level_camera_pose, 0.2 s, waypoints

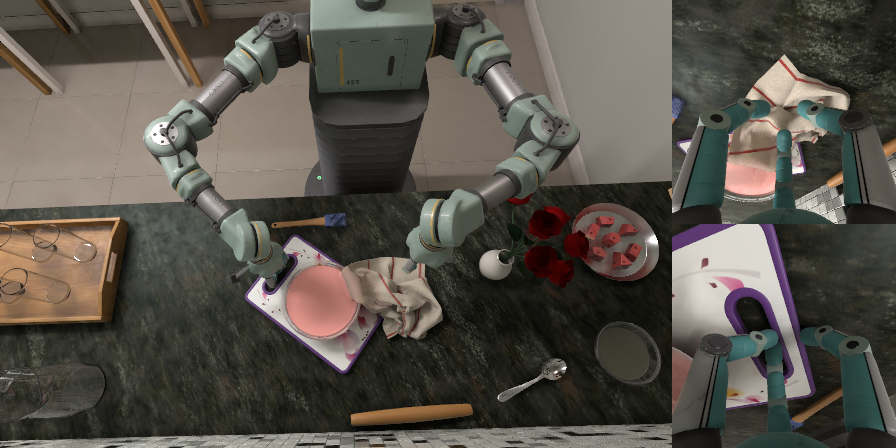R -205 974 246, 1 100 0, -14 0 99, 20, tips 0 -16 142, 19 17 146, -8 -8 141. L 165 850 235, 0 100 1, 95 0 -32, 34, tips 0 25 147, 21 -13 146, -22 -12 146. Base. Camera 1899, -4 93 36, 100 4 0
R449743311501600500486500599020t500500500i500500500m500500500 L541713309500600501595500468034t500500500i500500500m500500500 B500500500

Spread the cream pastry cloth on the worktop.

R445744312500600501484499599005t500511495i478481485m523500487 L540714306500600500595500468033
